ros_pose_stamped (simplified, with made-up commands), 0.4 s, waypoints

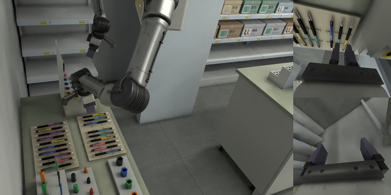R 303 -220 143, 31 -4 -95, 13 99 0, 94. L 293 221 79, -19 -7 -98, 26 -97 2, 17. Base. Camera 249 1186 871, -17 -79 -59, -98 12 12
right_pose: {position: {x: 0.3031, y: -0.2200, z: 0.1431}, orientation: {x: 0.067, y: 0.985, z: -0.011, w: 0.156}}
right_gripper: {position: 0.0940}
left_pose: {position: {x: 0.2926, y: 0.2209, z: 0.0786}, orientation: {x: 0.986, y: 0.127, z: -0.101, w: 0.023}}
left_gripper: {position: 0.0171}
base: {forward: 0.0000, left: 0.0000, turn_left: 0.000}

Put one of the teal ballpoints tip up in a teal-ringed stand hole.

right_pose: {position: {x: 0.3029, y: -0.2204, z: 0.1431}, orientation: {x: 0.067, y: 0.985, z: -0.011, w: 0.156}}
left_pose: {position: {x: 0.2950, y: 0.2304, z: 0.0276}, orientation: {x: 0.976, y: 0.133, z: -0.172, w: 0.022}}
